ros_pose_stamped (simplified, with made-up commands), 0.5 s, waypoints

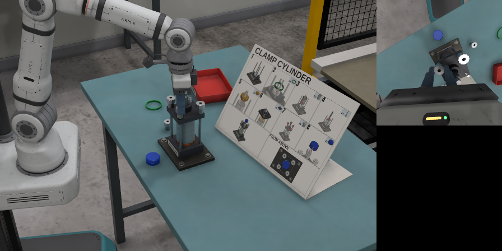R 493 -136 194, 0 0 -100, 5 100 0, 25. Camera 336 -1386 1027, 12 81 -58, 99 -14 0
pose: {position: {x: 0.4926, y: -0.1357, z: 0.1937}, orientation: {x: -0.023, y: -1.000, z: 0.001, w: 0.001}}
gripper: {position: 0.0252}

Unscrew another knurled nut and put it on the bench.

pose: {position: {x: 0.4919, y: -0.1358, z: 0.1929}, orientation: {x: 0.450, y: -0.893, z: 0.002, w: 0.000}}
gripper: {position: 0.0153}
